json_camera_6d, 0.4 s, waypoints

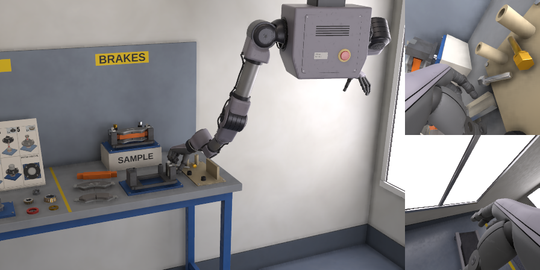R 781 -224 2685, -1 94 33, 87 17 -46, 96, tips 15 -12 123, 26 105 124, 5 106 125, -16 106 122, -40 102 103. L -132 156 2468, -43 90 9, 57 35 -74, 26, tips 15 -18 124, 23 -75 125, 5 -43 72, -11 -41 64, -27 -38 58. Base. Camera 1783, 1 -95 -31
{"right": {"position": [0.781, -0.224, 2.685], "rotation": [0.493, -0.287, 0.821, 0.870, 0.169, -0.463], "gripper": 0.096, "thumb": [0.015, -0.012, 0.123], "index": [0.026, 0.105, 0.124], "middle": [0.005, 0.106, 0.125], "ring": [-0.016, 0.106, 0.122], "little": [-0.040, 0.102, 0.103]}, "left": {"position": [-0.132, 0.156, 2.468], "rotation": [0.698, 0.268, 0.664, 0.574, 0.346, -0.743], "gripper": 0.026, "thumb": [0.015, -0.018, 0.124], "index": [0.023, -0.075, 0.125], "middle": [0.005, -0.043, 0.072], "ring": [-0.011, -0.041, 0.064], "little": [-0.027, -0.038, 0.058]}, "base": [0.000, 0.000, 0.000]}

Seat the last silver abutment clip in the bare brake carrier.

{"right": {"position": [0.781, -0.224, 2.685], "rotation": [0.493, -0.287, 0.821, 0.870, 0.169, -0.463], "gripper": 0.096, "thumb": [0.015, -0.012, 0.123], "index": [0.026, 0.105, 0.124], "middle": [0.005, 0.106, 0.125], "ring": [-0.016, 0.106, 0.122], "little": [-0.040, 0.102, 0.103]}, "left": {"position": [-0.134, 0.156, 2.468], "rotation": [0.720, 0.208, 0.662, 0.586, 0.330, -0.740], "gripper": 0.026, "thumb": [0.015, -0.017, 0.124], "index": [0.023, -0.075, 0.125], "middle": [0.005, -0.043, 0.074], "ring": [-0.012, -0.041, 0.065], "little": [-0.027, -0.038, 0.059]}, "base": [0.000, 0.000, 0.000]}
